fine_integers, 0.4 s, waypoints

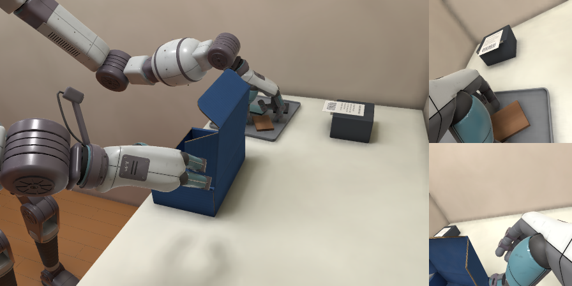R 845 36 986, -16 75 -64, 98 22 1, 34, tips 22 30 153, 30 85 155, 6 85 154. L 759 552 821, 1 -1 -100, -80 -60 0, 45, tips 20 -13 151, 21 -102 152, 9 -54 93. Base. Camera 1195 -365 1370, -48 70 -53, 84 54 -5
84505,3642,98561,-14788,-18484,-7014,3391,2159,3049,15322,2999,8491,15470,593,8471,15428,75891,55220,82140,28104,-13981,109,4455,2001,-1326,15094,2150,-10229,15175,880,-5413,9318,0,0,0

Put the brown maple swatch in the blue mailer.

84738,3766,98570,-14793,-18485,-7005,3372,2172,3036,15322,2996,8529,15437,593,8467,15432,75923,55205,81468,28149,-13975,97,4143,1897,-1709,14892,2142,-10316,15166,875,-5387,9290,-13,12,1
